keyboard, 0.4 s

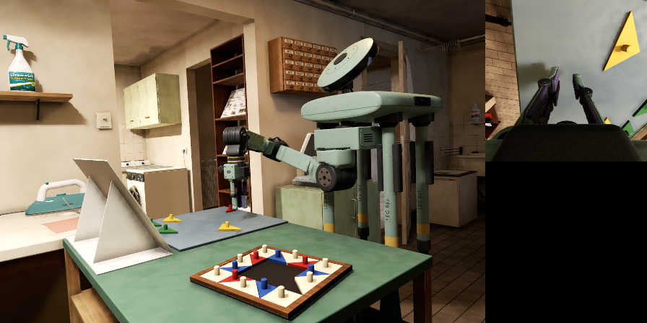R -27 225 1170, 0 100 0, -66 0 -75, 24. Base. Camera 294, 0 6 100, 100 5 0

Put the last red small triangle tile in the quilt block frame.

> a24 f1 w102
